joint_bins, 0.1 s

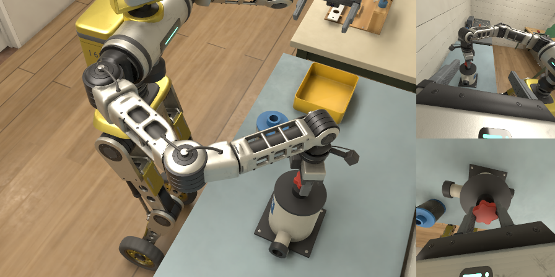R joints 90 31 -86 74 -92 94 -157, 539 -177 211, 0 0 -100, 35 -94 0, 44. L joints 73 34 -28 83 -58 90 -44, 463 103 475, -10 -94 -33, -99 14 -7, 110. Torso joints 448. Base. Camera 539 -800 1114, -23 57 -78, 93 38 0

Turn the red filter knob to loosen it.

128 128 128 128 128 128 127 145 128 128 128 128 128 128 128 255 128 128 128 128
